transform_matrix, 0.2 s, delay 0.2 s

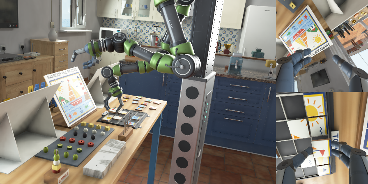R 398 -39 45, 9 1 -100, 98 15 9, 45, tips 0 -31 145, 12 30 146, -12 31 146. L 433 264 366, 75 -3 -66, 39 82 42, 53, tips 0 36 145, 12 -35 147, -12 -34 146. Base. Camera -377 1320 588, 40 -88 -26, -90 -43 9
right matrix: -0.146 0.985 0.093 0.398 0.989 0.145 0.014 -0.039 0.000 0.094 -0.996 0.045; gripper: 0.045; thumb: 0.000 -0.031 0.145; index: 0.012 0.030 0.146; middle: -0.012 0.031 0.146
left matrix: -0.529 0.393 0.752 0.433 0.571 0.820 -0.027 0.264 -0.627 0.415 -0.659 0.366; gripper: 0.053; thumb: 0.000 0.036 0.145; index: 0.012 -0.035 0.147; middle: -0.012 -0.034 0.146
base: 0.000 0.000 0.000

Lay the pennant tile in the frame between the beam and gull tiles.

right matrix: -0.163 0.982 0.092 0.398 0.987 0.163 0.015 -0.038 0.000 0.093 -0.996 0.043; gripper: 0.030; thumb: 0.000 -0.027 0.144; index: 0.012 0.027 0.146; middle: -0.012 0.028 0.146
left matrix: -0.529 0.393 0.752 0.433 0.572 0.820 -0.027 0.264 -0.627 0.416 -0.658 0.366; gripper: 0.054; index: 0.012 -0.036 0.146
